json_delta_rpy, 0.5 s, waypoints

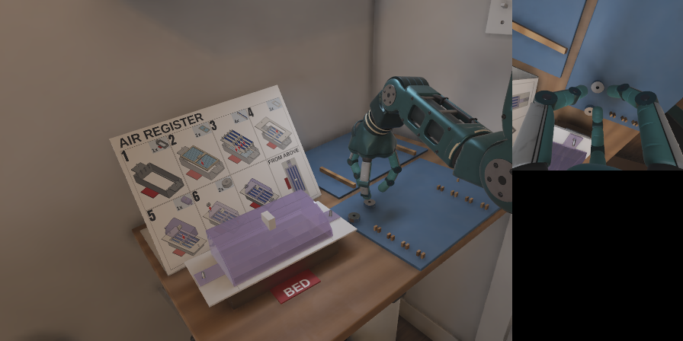R 401 -26 64, 0 0 -100, -99 -14 0, 36, tips 0 -26 152, 22 13 153, -23 13 153. Base. Camera -157 422 525, 83 -27 -49, -37 -92 -12

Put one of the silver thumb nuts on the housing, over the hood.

{"arm": {"position": {"x": 0.7, "y": 1.1, "z": -36.2}, "rotation": {"roll": -0.5, "pitch": 0.1, "yaw": -0.5}, "thumb": {"thumb_x": 0.0, "thumb_y": 1.0, "thumb_z": 0.0}, "index": {"index_x": -1.4, "index_y": -0.9, "index_z": 0.0}, "middle": {"middle_x": 1.4, "middle_y": -1.0, "middle_z": 0.0}}, "base": {"forward": 0.2, "left": 0.0, "turn_left": 0.0}}
